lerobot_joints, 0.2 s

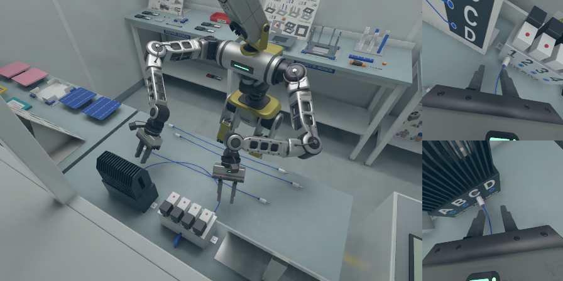R joints 104 20 -124 79 -113 53 83, 638 -135 89, 61 -10 -79, -17 -99 0, 35. L joints 56 39 -56 99 -153 92 71, 575 255 88, 58 29 -76, 45 -89 1, 35. Torso joints 407. Base. Camera 939 490 848, -53 -43 -73, -62 78 -1
{"right_j1.pos": 103.8, "right_j2.pos": 19.9, "right_j3.pos": -123.6, "right_j4.pos": 79.2, "right_j5.pos": -112.6, "right_j6.pos": 52.6, "right_j7.pos": 83.5, "right_grip.pos": 32, "left_j1.pos": 56.3, "left_j2.pos": 38.9, "left_j3.pos": -56.0, "left_j4.pos": 99.0, "left_j5.pos": -153.2, "left_j6.pos": 91.8, "left_j7.pos": 70.9, "left_grip.pos": 32, "t1.pos": 407.2, "forward.pos": 0.0, "left.pos": 0.0, "turn_left.pos": 0.0}

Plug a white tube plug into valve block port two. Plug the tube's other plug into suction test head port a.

{"right_j1.pos": 105.4, "right_j2.pos": 19.5, "right_j3.pos": -124.1, "right_j4.pos": 82.1, "right_j5.pos": -113.4, "right_j6.pos": 59.8, "right_j7.pos": 93.7, "right_grip.pos": 35, "left_j1.pos": 60.3, "left_j2.pos": 40.3, "left_j3.pos": -61.3, "left_j4.pos": 101.2, "left_j5.pos": -151.5, "left_j6.pos": 98.9, "left_j7.pos": 81.8, "left_grip.pos": 36, "t1.pos": 407.3, "forward.pos": 0.0, "left.pos": 0.0, "turn_left.pos": 0.0}
